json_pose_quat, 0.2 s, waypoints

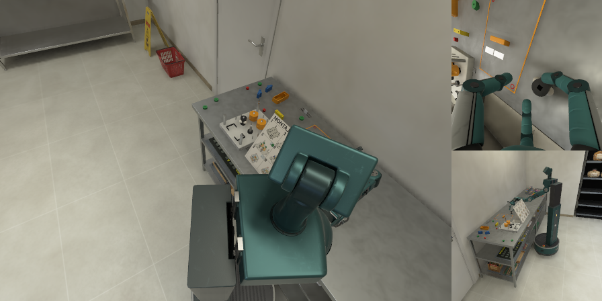R 497 483 85, -14 56 -81, 20 -79 -58, 59, tips 0 -38 153, 33 19 152, -33 19 152. Base. Camera -107 -149 1005, 5 61 -79, 100 -4 3
{"arm": {"position": [0.497, 0.483, 0.085], "rotation": [0.302, -0.945, -0.119, 0.037], "gripper": 0.059, "thumb": [0.000, -0.038, 0.153], "index": [0.033, 0.019, 0.152], "middle": [-0.033, 0.019, 0.152]}, "base": [0.000, 0.000, 0.000]}

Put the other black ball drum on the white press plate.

{"arm": {"position": [0.497, 0.483, 0.078], "thumb": [0.000, -0.038, 0.152]}}
